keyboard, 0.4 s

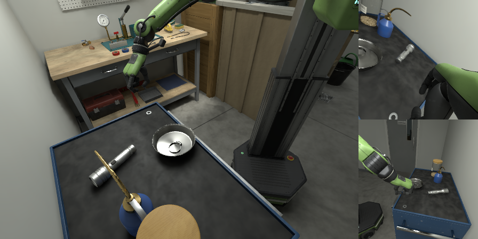R -178 373 616, 5 100 -5, -56 -2 -83, 16, tips 17 25 107, 17 69 108, 6 44 74, -10 40 66. Camera 491, -4 66 75, 100 6 0

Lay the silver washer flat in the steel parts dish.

> f12
